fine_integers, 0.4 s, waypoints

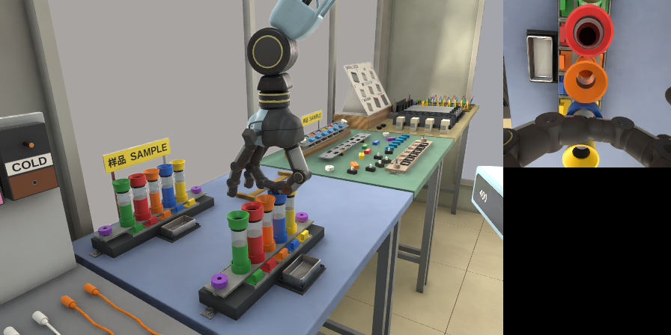R 564 -26 148, 1 0 -100, 93 -36 0, 0, tips 0 -10 155, 30 92 177, 0 6 156, -30 91 177. Base. Camera 428 648 426, 25 -92 -31, -97 -25 -4
56371,-2604,14760,25921,17723,87,0,0,-980,15452,3034,9165,17730,0,609,15621,-3034,9145,17732,0,0,0

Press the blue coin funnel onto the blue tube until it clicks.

56286,-2653,12659,25969,17728,-13,0,0,665,14509,3034,9421,17664,0,-2070,13916,-3034,9404,17664,-1,0,-1
